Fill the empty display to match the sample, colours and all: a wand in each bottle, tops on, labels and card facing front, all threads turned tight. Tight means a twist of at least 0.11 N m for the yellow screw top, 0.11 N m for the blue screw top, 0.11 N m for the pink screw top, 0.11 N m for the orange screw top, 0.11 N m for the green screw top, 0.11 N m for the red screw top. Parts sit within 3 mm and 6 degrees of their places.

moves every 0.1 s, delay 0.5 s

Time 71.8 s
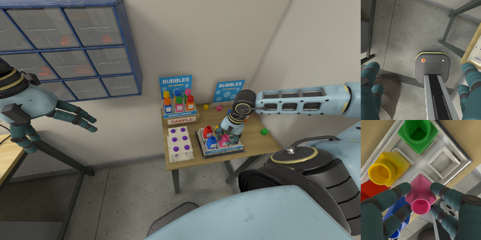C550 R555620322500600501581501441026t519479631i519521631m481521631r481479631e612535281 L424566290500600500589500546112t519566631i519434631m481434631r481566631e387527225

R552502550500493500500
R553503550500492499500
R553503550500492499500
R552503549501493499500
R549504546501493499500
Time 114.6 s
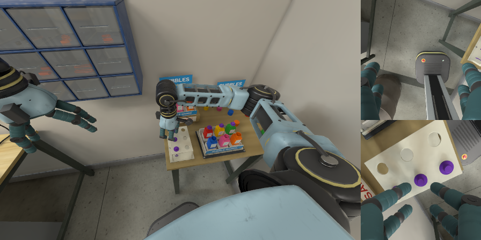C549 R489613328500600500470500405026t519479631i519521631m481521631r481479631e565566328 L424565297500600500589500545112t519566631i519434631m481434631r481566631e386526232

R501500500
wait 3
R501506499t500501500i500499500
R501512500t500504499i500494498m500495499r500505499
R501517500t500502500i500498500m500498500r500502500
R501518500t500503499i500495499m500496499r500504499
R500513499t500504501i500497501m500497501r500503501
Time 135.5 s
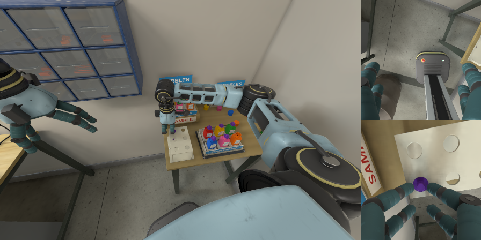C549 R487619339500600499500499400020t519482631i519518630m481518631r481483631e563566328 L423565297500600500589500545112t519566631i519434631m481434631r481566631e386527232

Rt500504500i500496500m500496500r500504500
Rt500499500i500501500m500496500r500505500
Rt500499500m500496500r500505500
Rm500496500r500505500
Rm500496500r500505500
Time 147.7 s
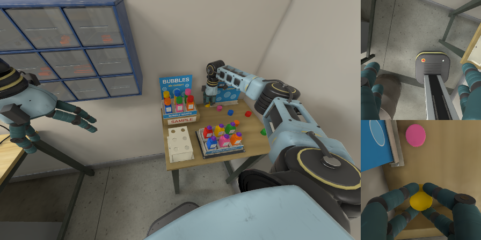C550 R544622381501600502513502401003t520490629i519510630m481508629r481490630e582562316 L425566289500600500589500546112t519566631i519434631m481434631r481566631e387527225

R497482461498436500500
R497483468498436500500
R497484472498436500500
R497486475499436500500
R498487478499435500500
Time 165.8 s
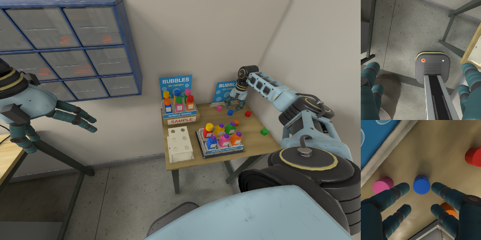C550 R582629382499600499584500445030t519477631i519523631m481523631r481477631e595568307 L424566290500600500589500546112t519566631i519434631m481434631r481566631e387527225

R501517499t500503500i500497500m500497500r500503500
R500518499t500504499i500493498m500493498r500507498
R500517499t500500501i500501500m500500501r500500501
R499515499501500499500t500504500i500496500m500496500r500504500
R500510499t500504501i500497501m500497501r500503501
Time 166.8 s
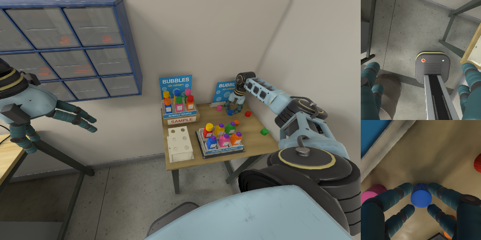C550 R583638382500600500584500446015t519484631i519516631m481516631r481484631e593571307 L424566290500600500589500546112t519566631i519434631m481434631r481566631e387527225

Rt500511495i500483492m500483492r500516492
R500497498m500486493r500515493
R499490498500499500500i500487494r500514494
R498480496500496500500t499507497m500487494
R494470490500485500500
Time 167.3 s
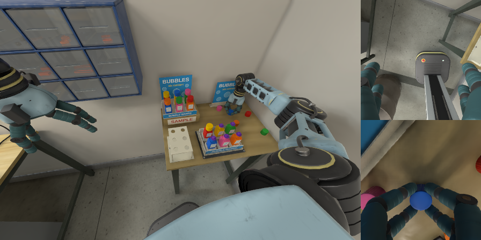C550 R583638383501600501584500446005t519489630i519511630m481511630r481489630e593571307 L424566290500600500589500546112t519566631i519434631m481434631r481566631e387527225

R489465482500472500500
R483466472500456500500
R479469464499444500500
R476472460499437500500
R475474458499434500500
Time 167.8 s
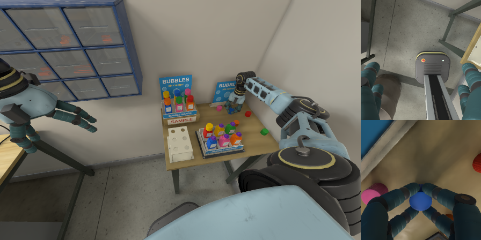C550 R582633382500600501587500450003t519491629i519510629m481510629r481490630e595569306 L424566290500600500589500546112t519566631i519434631m481434631r481566631e387527225

R475474458499434501500
R475474458498433501500
R475474458498433501500
R475474458498433500500
R474474458499434500500
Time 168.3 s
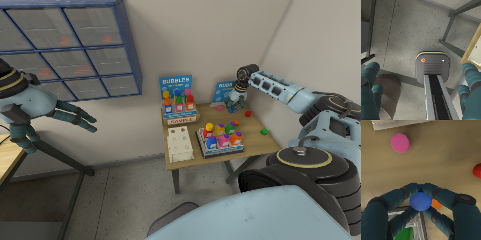C550 R574621369501600502598499522003t519491629i519510629m481510629r481490630e605560298 L424566290500600500589500546112t519566631i519434631m481434631r481566631e387527225

R475474459499434500500
R476478461499438501500
R479483465498444501500
R484495473498458500500
R490505483499472500500
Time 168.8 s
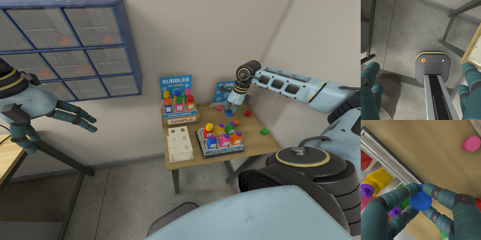C550 R564611352500600501540499592003t519491629i519510629m481510629r481490630e610550291 L424566290500600500589500546112t519566631i519434631m481434631r481566631e387527225

R495509491
hold
hold
hold
hold
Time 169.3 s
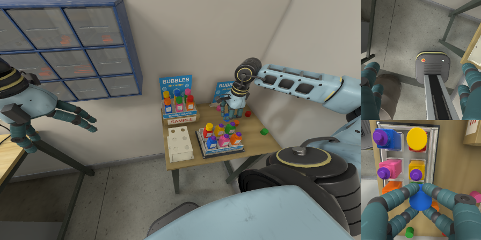C550 R556606340500600500470500595003t519491629i519510629m481510629r481490630e612546288 L424566290500600500589500546112t519566631i519434631m481434631r481566631e387527225

R498500498
R497501498
R495502497500500499500
R495502497
R494502496
R494502496500500499500
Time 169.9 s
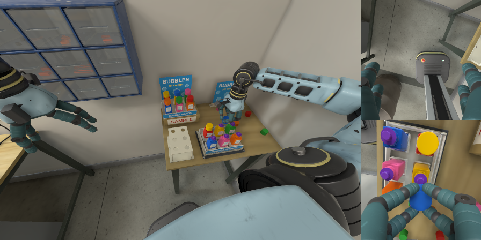C550 R555607339500600500465500594003t519491629i519510629m481510629r481490630e612546287 L424566290500600500589500546112t519566631i519434631m481434631r481566631e387527225

R494503496
R495503497
R496504498501500499500
R497505498
R498506498
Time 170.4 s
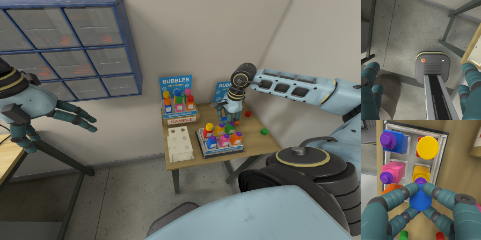C550 R553608338501600500465500594003t519491629i519510629m481510629r481490630e611547289 L424566290500600500589500546112t519566631i519434631m481434631r481566631e387527225

R500506498
R500506499
R500506499
R500506499
R500506499
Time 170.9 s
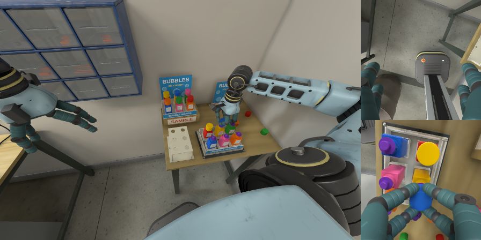C550 R552610338502600500465500594003t519491629i519510629m481510629r481490630e611549290 L424566290500600500589500546112t519566631i519434631m481434631r481566631e387527225

R500506499
R500506499
R500505498
hold
hold
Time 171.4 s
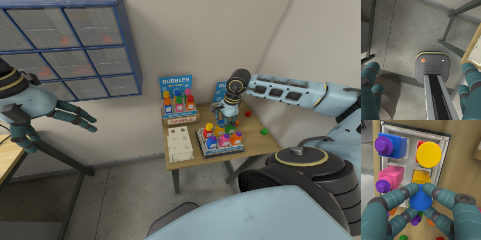C550 R552613338502600500465500594003t519491629i519510629m481510629r481490630e611549290 L424566290500600500589500546112t519566631i519434631m481434631r481566631e387527225

R500499499
hold
hold
R500500499
hold
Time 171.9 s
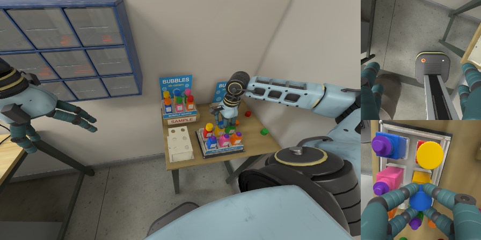C550 R552615338502600501465500594003t519491629i519509629m481510629r481490630e611549290 L424566290500600500589500546112t519566631i519434631m481434631r481566631e387527225

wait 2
R500500499500514500500
R500500499500536500500
R500500499501557500500
R500500499501568500500
R500500499502571500500
R500500499502572500500
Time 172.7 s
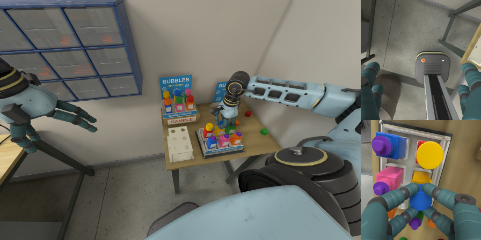C550 R552615338502600500468500595003t519491629i519509629m481510629r481490630e611549290 L424566290500600500589500546112t519566631i519434631m481434631r481566631e387527225

R500500499502572500500
R500500499501573500500
R500501499501573500500
R500500499501573500500
R500500499502573500500
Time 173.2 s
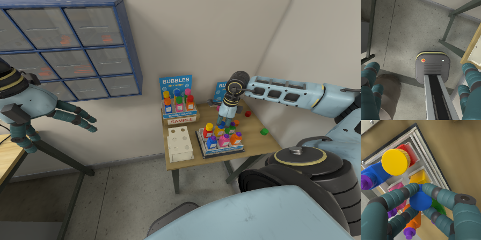C550 R552615338502600500553499585003t519491629i519509629m481510629r481490630e611549291 L424566290500600500589500546112t519566631i519434631m481434631r481566631e387527225

R500500499502572500500
R500500499502572500500
R500500499502572500500
R500500499501573500500
R500501499501573500500
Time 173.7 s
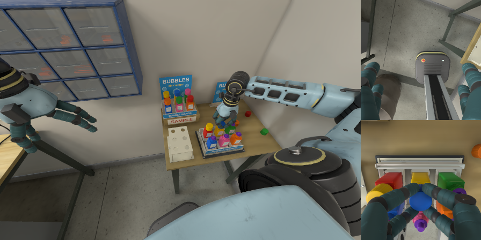C550 R552615338502600500600498497003t519491629i519510629m481510629r481490630e611549291 L424566290500600500589500546112t519566631i519434631m481434631r481566631e387527225

R500501499501573500500
R500500499502573500500
R500500499502573500500
R500500499501572500500
R500500499501572500500
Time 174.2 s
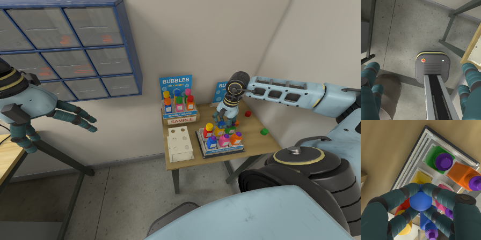C550 R552615338501600500549500413003t519491629i519510629m481510629r481490630e611549290 L424566290500600500589500546112t519566631i519434631m481434631r481566631e387527225

R500500499501572500500
R500501499501573500500
R500500499501573500500m500488494r500513494
R500500499501559500500t500503499i500494498m500494498r500506498
R500500499501536500500t500499500i500501500m500501500r500499500
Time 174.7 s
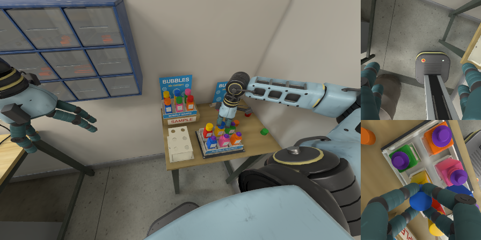C550 R552615338502600501451501413003t519491629i519510629m481510629r481490630e611549290 L424566290500600500589500546112t519566631i519434631m481434631r481566631e387527225

Rt500498500i500502500m500502500r500498500
Rt500496500i500504500m500504500r500496500
Rt500492500i500509500m500508500r500492500
Rt499490501i500511501m500510501r500490501
Ri500511502m500510501r500491501
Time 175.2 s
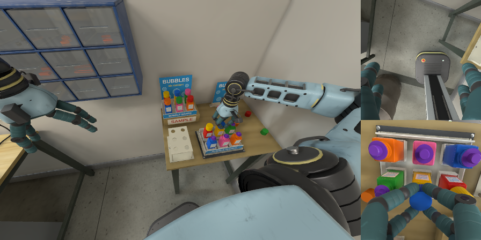C550 R552615338502600501401502484005t519489630i519510629m481511630r481489630e610549291 L424566290500600500589500546112t519566631i519434631m481434631r481566631e387527225

Rt500497501i500505501m500504501r500496501
R500498498500486500500i500501501
R500497499499464500500
R500497499499443500500r500501500
R500498499499432500500
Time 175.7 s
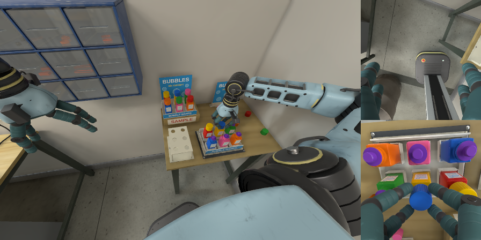C550 R552615338502600501401502488025t519479630i519521630m481521630r481479631e610549291 L424566290500600500589500546112t519566631i519434631m481434631r481566631e387527225

R500499499499429500500
R500499499499428500500
R500499499499428500500
R500499499499427500500
R500499499499427500500
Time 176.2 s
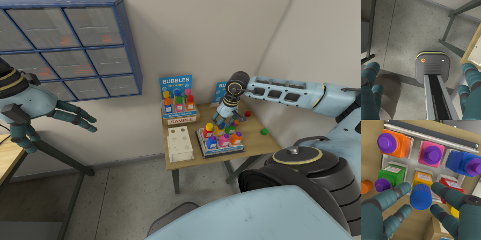C550 R552615338502600501419502441027t519479631i519522631m481522631r481478631e611549290 L424566290500600500589500546112t519566631i519434631m481434631r481566631e387527225

R500499499499427500500
R500499498499428500500
R500500498499428500500
R500500498500428500500
R500500499500427500500
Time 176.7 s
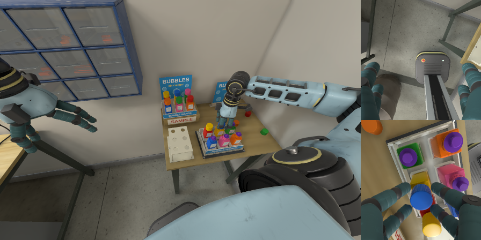C550 R552615338501600500509500400027t519479631i519522631m481522631r481478631e611548290 L424566290500600500589500546112t519566631i519434631m481434631r481566631e387527225

R500499499499427500500
R500499499499427500500
R500499499499428500500
R500499499499428500500
R500499499499428500500
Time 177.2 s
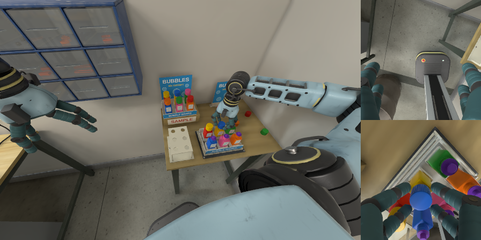C550 R552615338501600500590499456027t519479631i519522631m481522631r481478631e611548290 L424566290500600500589500546112t519566631i519434631m481434631r481566631e387527225

R500499499499427500500
R500499499499427500500
R500499498499427500500
R500499498499428500500
R500500498499428499500t500501500i500499500m500499500r500501500
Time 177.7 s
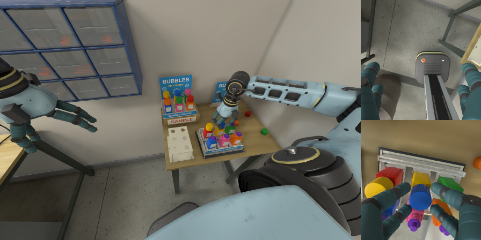C550 R552615338502600500584499555027t519479631i519522631m481522631r481478631e610548291 L424566290500600500589500546112t519566631i519434631m481434631r481566631e387527225

R500500499499442499500t500505500i500495500m500495500r500505500
R499500499499464500500
Rt500505500i500495500m500496500r500505500
R500499499t500505500i500495500m500496500r500505500
Rt500505500i500495500m500496500r500505500
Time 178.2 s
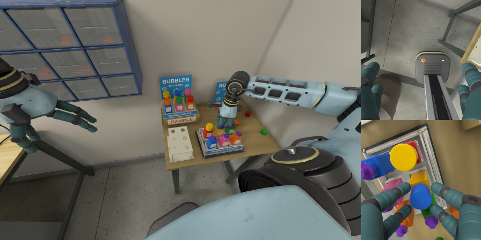C550 R552615338502600500496500600027t519479631i519522631m481522631r481479631e611548290 L424566290500600500589500546112t519566631i519434631m481434631r481566631e387527225

Rt500505500i500495500m500496500r500505500
Ri500495500m500496500r500504500
Rt500501499i500498499m500499499r500502499
R500500499t500505498i500491496m500492497r500508497
R500501499t500510496i500485493m500486494r500514494
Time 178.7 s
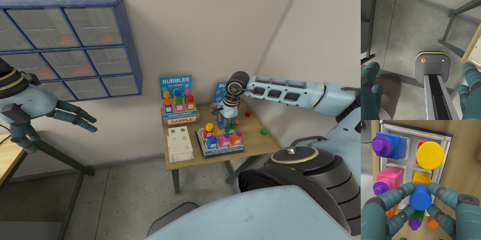C550 R552615338502600500465501594010t519487631i519514631m481515631r481487631e610548291 L424566290500600500589500546112t519566631i519434631m481434631r481566631e387527225

Rt499511495i500482492m500483492r500517492
Rt499506497i500489495m500489496r500511495
R500501499r500511495
hold
R500501499i500490496
Rm500490496r500512495
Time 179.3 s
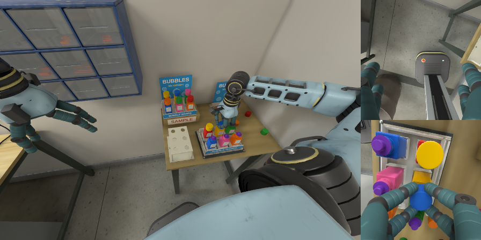C550 R552615338502600500465501594004t519491630i519511630m481512630r481489631e610548291 L424566290500600500589500546112t519566631i519434631m481434631r481566631e387527225

R500501499t500507497i500488495m500488495r500513494
Rt500508497i500486494m500486494r500515493
R500501499501514500500t499509496i500485492m500485493r500516492
R500500499501536500500i500485493
R500500499501557500500r500515493
R500500499501568500500
R500500499502572500500
R500500499502573500500
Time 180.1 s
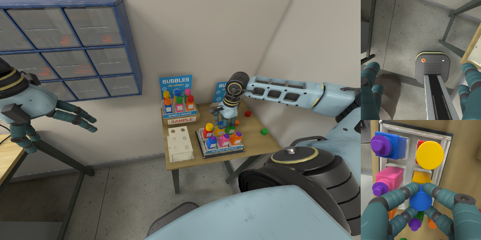C550 R552615338502600500466501594002t519492630i519510630m481511630r481490630e610549291 L424566290500600500589500546112t519566631i519434631m481434631r481566631e387527225

R500500499502573500500
R500500499502573500500
R500501499502573500500
R500500499502573500500
R500500499502573501500
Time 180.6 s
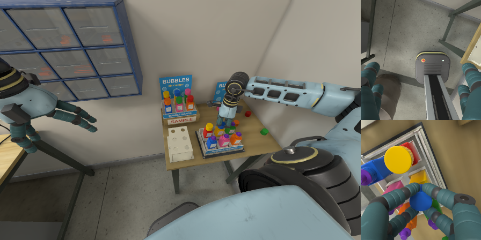C550 R552616338502600500545499589002t519492629i519510630m481510630r481490630e610549291 L424566290500600500589500546112t519566631i519434631m481434631r481566631e387527225

R500500499502573501500
R500501499501573500500
R500500499501573500500
R500500499501573500500
R500500499502573500500
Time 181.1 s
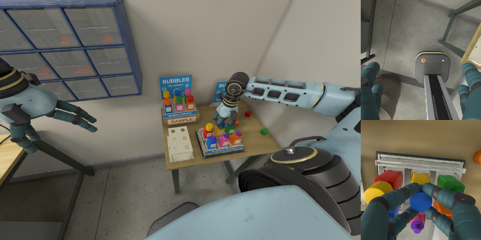C550 R552616338502600500600498507002t519492629i519510630m481510630r481490630e610548291 L424566290500600500589500546112t519566631i519434631m481434631r481566631e387527225

R500501499502573500500
R501500499502573500500
R501500499501573500500
R501500499501573500500
R500501499501569500500
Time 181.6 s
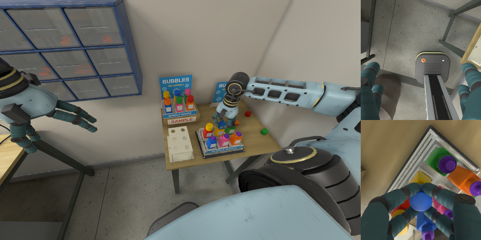C550 R552616338501600500557499418002t519492629i519510630m481510630r481490630e610548291 L424566290500600500589500546112t519566631i519434631m481434631r481566631e387527225

R500500499501563500500
R500500499501556500500
R500500499501550500500
R500500499500545500500t499506497i500488495m500489495r500512495
R500500499500540500500t500505498i500491496m500492496r500509496
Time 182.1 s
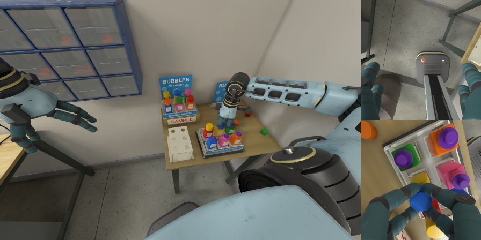C550 R552616338501600501458501409002t519492629i519510630m481510630r481490630e611547291 L424566290500600500589500546112t519566631i519434631m481434631r481566631e387527225

R500500499500537500500t500506497i500490495m500490495r500511495
R500501499501536500500t500508497i500488495m500488495r500512495
R500501499501529500500t499509496i500487494m500486494r500513494
R500499499500494500500m500485493
Ri500488494r500512494
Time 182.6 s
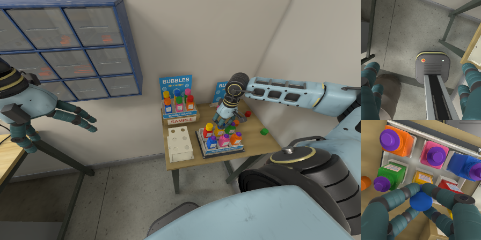C550 R552616338502600501407502463002t519491630i519509630m481511630r481491630e610548291 L424566290500600500589500546112t519566631i519434631m481434631r481566631e387527225

hold
hold
hold
R500499499500496500500t500506498i500491496m500490496r500509496
R500499499500491500500t500502499i500497499m500497499r500503499
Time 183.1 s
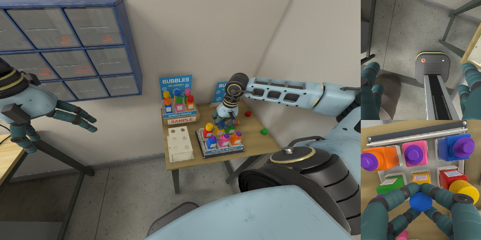C550 R552616338502600500401502488000t519491630i519507629m481511630r481493629e610548291 L424566290500600500589500546112t519566631i519434631m481434631r481566631e387527225

R500499499500486500500t500499500i500501500m500501500r500499500
R500500499500484500500t499496500i500503500m500504500r500497500
R500500499500483500500t499494500i500506500m500506500r500495500
R500500499500482500500t499489501i500510501m500511501r500490501
R500500499500482500500t499488501i500512501m500512501r500488501
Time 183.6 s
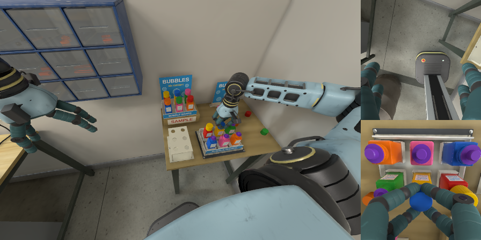C550 R552616338502600500402502479001t520491630i519508630m481510629r481492629e610548291 L424566290500600500589500546112t519566631i519434631m481434631r481566631e387527225

R500499498500482500500t500493501i500511501m500512501r500491501
R500493498500486500500t500499501i500504501m500502501r500497501
R500486499500490500500t500499500i500502500m500500501r500498500
R501475502t500499500r500499500
R502469507500499500500
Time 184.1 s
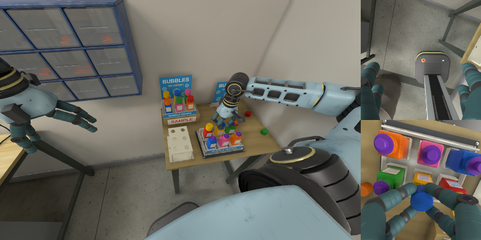C550 R552616338502600500411502454022t519480630i519518630m481520630r481482630e610548291 L424566290500600500589500546112t519566631i519434631m481434631r481566631e387527225

R507477524501505500500
R511492541501510501500
R515510555502513501500
R516522560502514501500
R517530562503515501500
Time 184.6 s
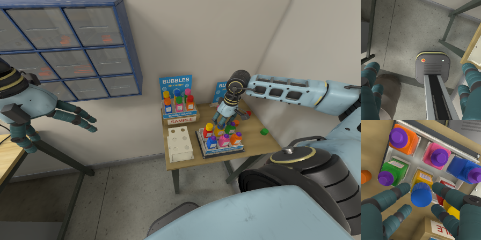C550 R552611338502600501418502443030t519477631i519523631m481523631r481478631e610546290 L424566290500600500589500546112t519566631i519434631m481434631r481566631e387527225

R516532561504515501500
R516532561504515500500
R516532560504515500500
R515530557504514500500
R513528552504513500500
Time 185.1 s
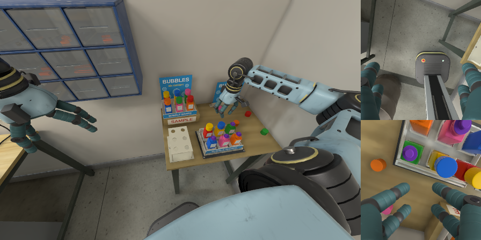C550 R558612360500600502410500456030t519477631i519524631m481523631r481477631e605562298 L424566290500600500589500546112t519566631i519434631m481434631r481566631e387527225

R510521541503510500500
R507515529503507499500
R504508516503504499500
hold
hold
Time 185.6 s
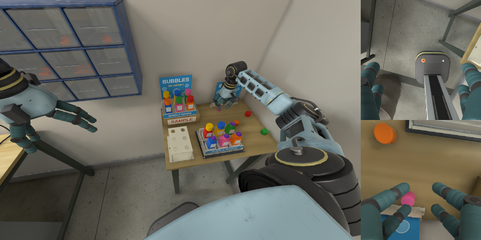C550 R564624382498600504403499474030t519477631i519524631m481523631r481477631e590575309 L424566290500600500589500546112t519566631i519434631m481434631r481566631e387527225

hold
R500499499
hold
R500502499t500501500i500498500m500497499r500502500
R500507499t500505499i500492498m500491498r500508498
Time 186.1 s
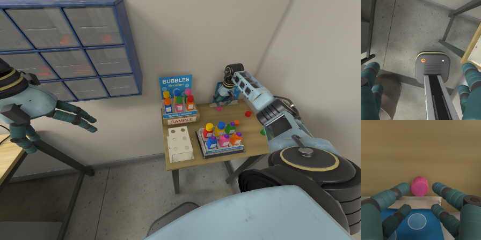C550 R566629392498600506402500482030t519477631i519524631m481523631r481477631e583575313 L425566289500600500589500546112t519566631i519434631m481434631r481566631e387527225

R500513498t500501500i500498500m500497500r500502500
R500517498t500505499i500492498m500491498r500508498
R501518498t500501500i500499500m500499500r500501500
R500516498t500505499i500492498m500492498r500508498
R500512498t500503501i500498501m500498501r500502501
R500507498
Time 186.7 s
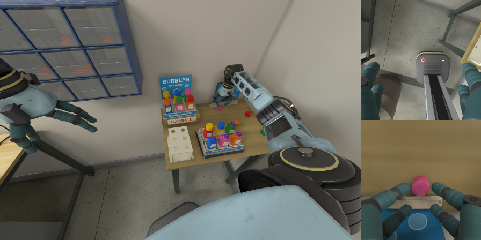C550 R566631392499600507402500482024t519480630i519520630m481519630r481481630e582576313 L425566290500600500589500546112t519566631i519434631m481434631r481566631e387527225

Rt500503501i500499502m500503502r500496502
Rt500504500i500498501m500503501
Rt500505500i500496500
Rt500501499i500498499m500497499r500502499
Rt500503498i500494497m500491497r500508497
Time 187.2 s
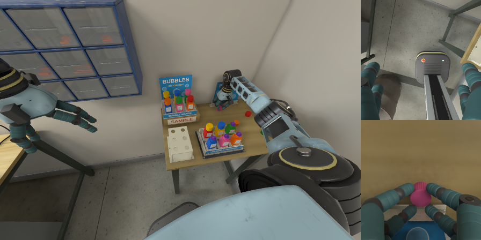C550 R567638392499600507402500482014t519484630i519514630m481513630r481486630e581578312 L424566290500600500589500546112t519566631i519434631m481434631r481566631e387527225

Rt500503498i500493497m500490497r500509497
R499494499t500504498r500508497
R499487498t500505498i500493497m500490496r500510497
R499477494500496500500t500506498i500491497m500489496r500511496
R499469485499488500500
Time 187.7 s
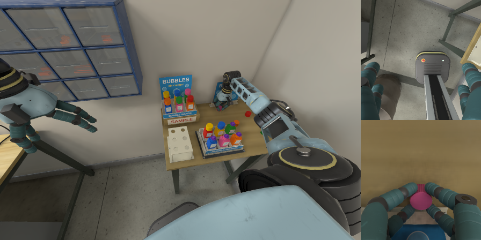C550 R567638392499600507402500482009t519488631i519513631m481515631r481484631e581578312 L424566290500600500589500546112t519566631i519434631m481434631r481566631e387527225

R499464472499476499500i500492497
R498464457499463499500t499505498i500491496m500488495r500513495
R497465446498453499500t499506498i500489495m500486494r500514494
R496466438498447500500t500507497i500488494m500485493r500516493
R496466436497444500500
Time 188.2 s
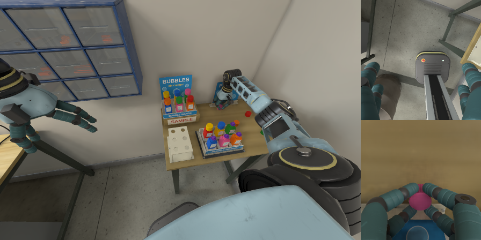C550 R566634391499600507402500480003t519490629i519509629m481512630r481486630e584577311 L424566290500600500589500546112t519566631i519434631m481434631r481566631e387527225

R496466434497443500500m500485493
R496467435497443501500
R496467435498444501500
R496470440498448502500e513435464
R496476446498454502500e508452467
